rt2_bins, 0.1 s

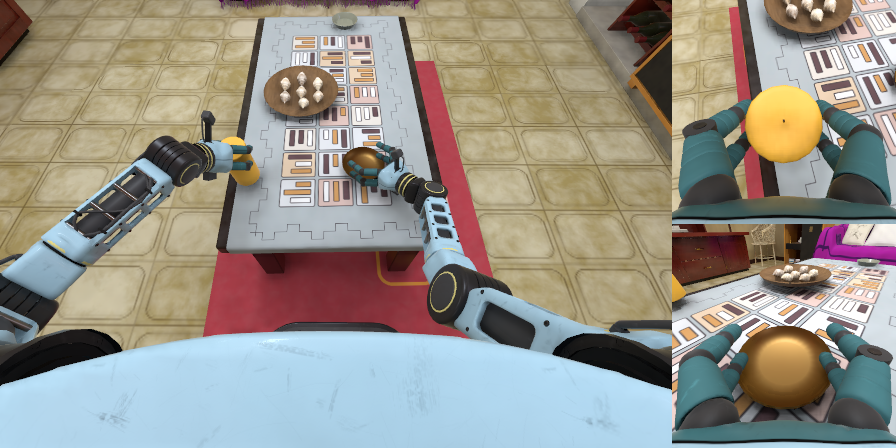R 625 -84 41, 74 62 -25, 64 -77 -1, 88, tips 19 -52 131, 19 52 131, -19 50 132, -19 -51 131. L 577 257 122, 69 -13 -71, -19 -98 0, 58, tips 19 37 130, 19 -38 131, -19 -39 131, -19 39 131. Camera 105 -2 672, 45 1 -89, 1 -100 0

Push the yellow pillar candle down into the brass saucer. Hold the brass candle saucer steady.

0 128 128 128 128 128 128 55 128 128 128 128 128 128 128 128 128 128 128 128 130 114 141 128 128 121 156 128 129 129 128 127 129 128 127 128 128 129 129
